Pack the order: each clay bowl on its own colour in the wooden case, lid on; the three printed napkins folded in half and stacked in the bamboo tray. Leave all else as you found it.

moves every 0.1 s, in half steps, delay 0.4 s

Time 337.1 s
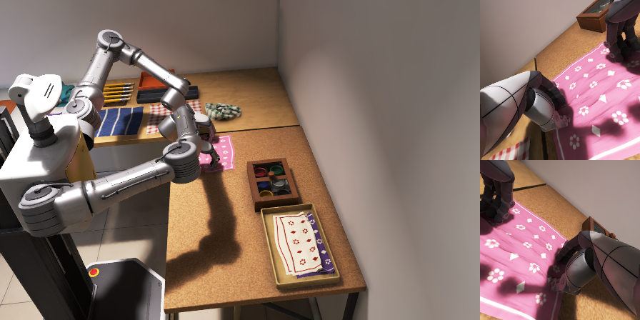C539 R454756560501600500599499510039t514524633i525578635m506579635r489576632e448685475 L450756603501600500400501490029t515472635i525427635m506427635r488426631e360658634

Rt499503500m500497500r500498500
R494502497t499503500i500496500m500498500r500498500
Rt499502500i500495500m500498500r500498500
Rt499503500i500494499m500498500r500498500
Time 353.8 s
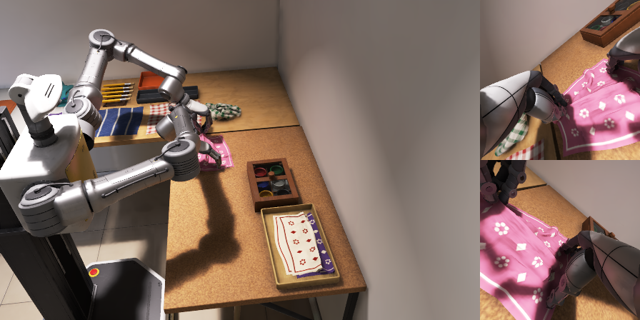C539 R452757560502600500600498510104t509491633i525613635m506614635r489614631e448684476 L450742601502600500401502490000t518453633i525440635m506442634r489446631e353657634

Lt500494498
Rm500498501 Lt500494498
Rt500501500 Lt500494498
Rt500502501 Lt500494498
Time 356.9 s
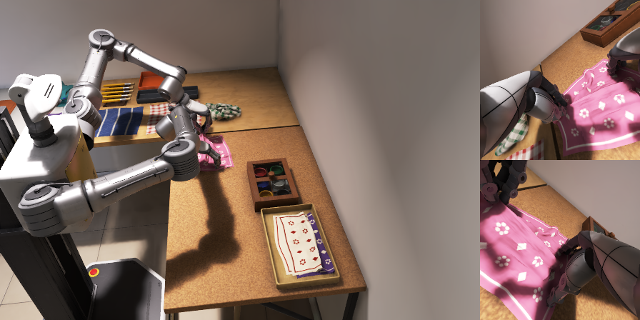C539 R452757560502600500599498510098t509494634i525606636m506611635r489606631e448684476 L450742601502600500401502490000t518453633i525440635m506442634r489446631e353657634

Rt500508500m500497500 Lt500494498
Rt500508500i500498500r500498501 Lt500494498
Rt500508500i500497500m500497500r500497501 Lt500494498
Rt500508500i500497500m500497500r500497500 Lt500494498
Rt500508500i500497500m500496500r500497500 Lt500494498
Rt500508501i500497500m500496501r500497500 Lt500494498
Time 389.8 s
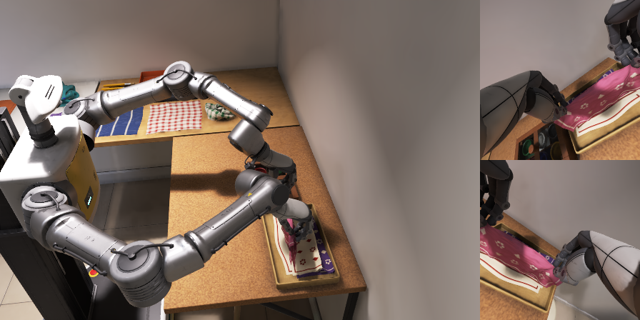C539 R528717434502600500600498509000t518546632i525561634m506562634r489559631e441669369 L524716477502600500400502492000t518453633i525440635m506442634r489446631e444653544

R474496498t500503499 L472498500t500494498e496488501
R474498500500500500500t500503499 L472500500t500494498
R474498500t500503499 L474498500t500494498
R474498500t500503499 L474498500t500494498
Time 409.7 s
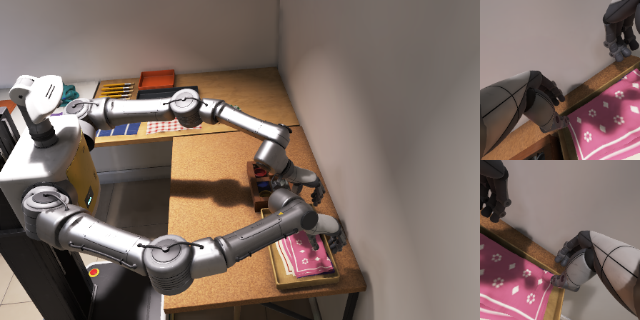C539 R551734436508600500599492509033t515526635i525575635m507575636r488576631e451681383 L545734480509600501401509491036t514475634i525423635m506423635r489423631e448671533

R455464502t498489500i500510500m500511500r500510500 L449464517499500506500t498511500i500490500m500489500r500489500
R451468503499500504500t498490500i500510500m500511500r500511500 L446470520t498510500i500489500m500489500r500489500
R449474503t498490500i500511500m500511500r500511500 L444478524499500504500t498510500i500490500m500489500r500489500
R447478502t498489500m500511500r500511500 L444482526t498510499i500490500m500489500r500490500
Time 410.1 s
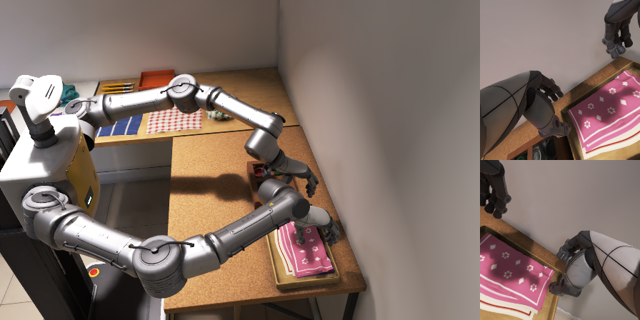C539 R543725436505600501599495509061t512513634i525590636m507589636r488590632e448676378 L536724481505600501401505491063t512489634i525409635m506409635r488409632e447661540

R445482502t499491499i500506500m500509500r500509500 L443488528t499507499r500493500
R443486504i500505499 L443492530i500497499
R443490506i500504499 L445492530
R443492506e482484483 L445492530
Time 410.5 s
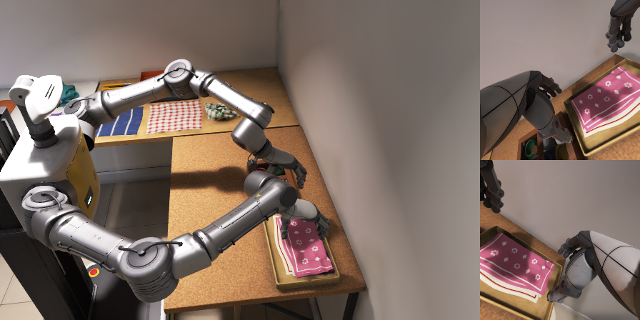C539 R533719436503600500600497509089t510499634i525604636m507604636r488604632e443671372 L525718484503600500400503491092t510503634i525395635m507395635r488394632e444652550

R445492504 L445492530i500496499
R443490504 L443490530
R443490504 L443492530
R443490504500500502500 L445492530
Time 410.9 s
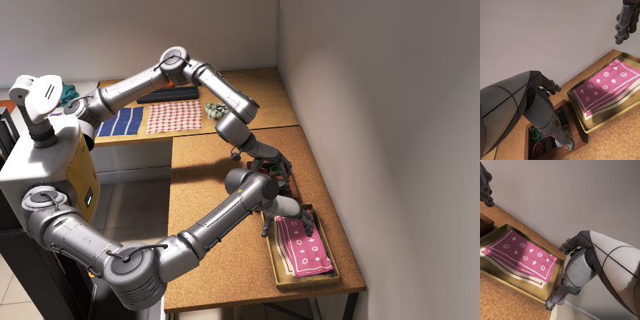C539 R521716436503600500600497509104t509490633i525611635m507612636r488613632e438668366 L513716490503600500400503491104t509510633i525391636m507388635r488387632e440646560

R443492504 L445492532
R445490504 L445492532
R445490504 L445492530
R443492506 L445492530
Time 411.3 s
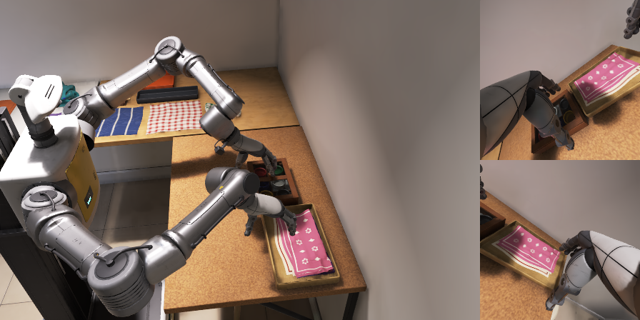C539 R509715436503600500600497509104t509490633i525612635m507612636r488613632e433665361 L501715496503600500400503491104t509510633i525388635m507388635r488387632e435641569

R443492504 L443492530
R443490504 L443492528
R445490504 L445492528
R449492505 L450492527
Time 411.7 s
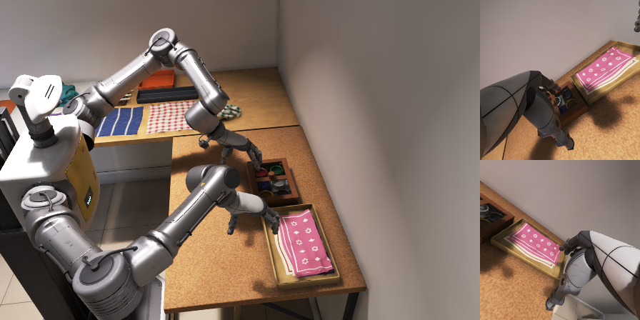C539 R498713437503600500600497509104t509490633i525612635m507612636r488613632e428662357 L490713503503600500400503491104t509510633i525388635m507388635r488387632e430637577

R457494504 L458494524
R469494504 L469496518
R481496503 L482496510
R490498501 L491498505
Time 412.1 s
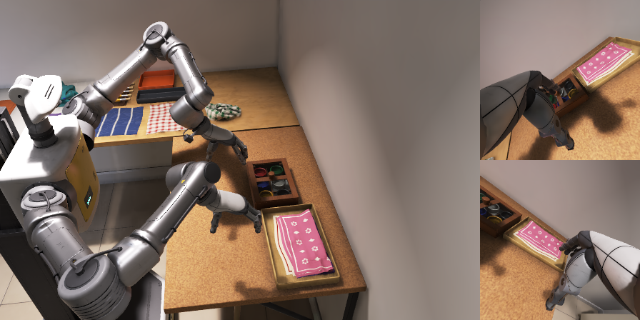C539 R486712437503600500600497509104t509490633i525612635m507612636r488613632e424660354 L478712508503600500400503491104t509510633i525388635m507388635r488387632e424634585

R496498501
L498498502
hold
hold
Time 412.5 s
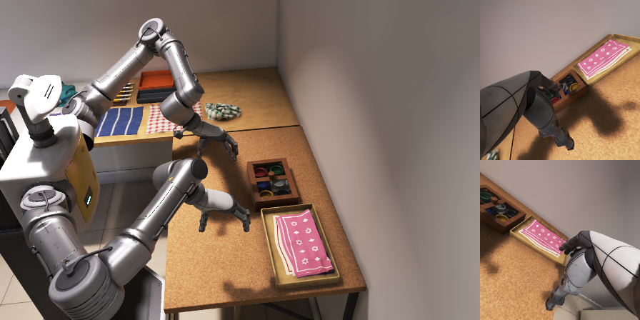C539 R479711437502600500600498509104t509490633i525612635m507612636r488613632e422659353 L471711512502600500400502491104t509510633i525388635m507388635r488387632e420633589

hold
hold
L500500500
hold
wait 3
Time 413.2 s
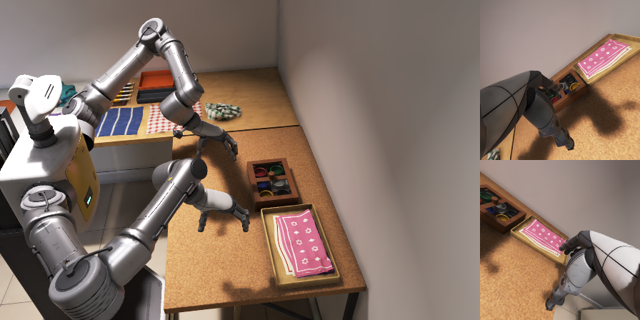C539 R478711437502600500600498509104t509490633i525612635m507612636r488613632e422659353 L471711512502600500400502491104t509510633i525388635m507388635r488387632e420633589

hold
hold
hold
hold
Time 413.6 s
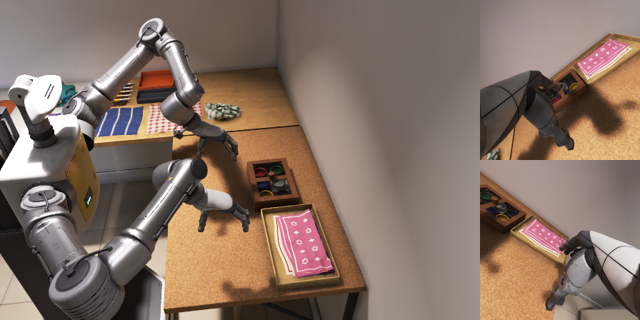C539 R478711437502600500600498509104t509490633i525612635m507612636r488613632e422659353 L471711512502600500400502491104t509510633i525388635m507388635r488387632e420633589

hold
hold
hold
hold
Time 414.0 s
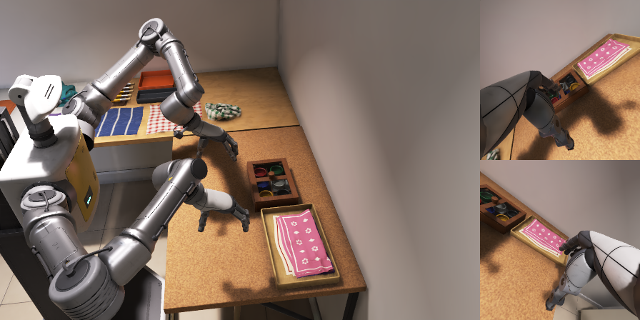C539 R478711437502600500600498509104t509490633i525612635m507612636r488613632e422659353 L471711512502600500400502491104t509510633i525388635m507388635r488387632e420633589

done
